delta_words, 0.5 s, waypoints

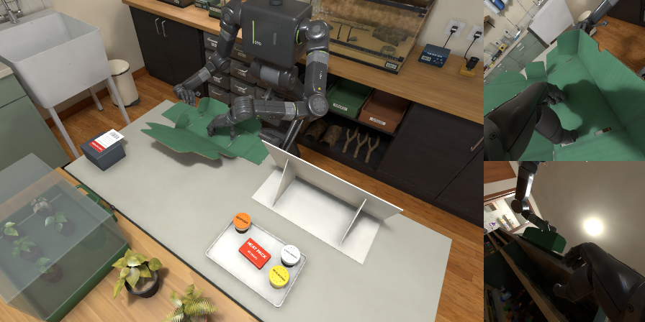R -256 920 1203, 25 29 -92, 33 -92 -20, 45, tips 15 17 125, 21 77 125, 4 77 125, -13 77 122, -28 79 109. L -74 844 911, -1 100 0, 88 1 -48, 70, tips 15 -3 124, 21 -88 126, 4 -88 125, -12 -90 121, -28 -91 109. Base. Camera 1660, 1 75 67, 100 -1 0

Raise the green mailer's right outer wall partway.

R left 15 up 3 near 32 tipaway 0 open 1t500501500i500500500m500500500r500499500l500500500 L right 3 down 14 away 1 tipright 1 close 2t500497501i500499500m500500500r500500500l500500500 B500500500
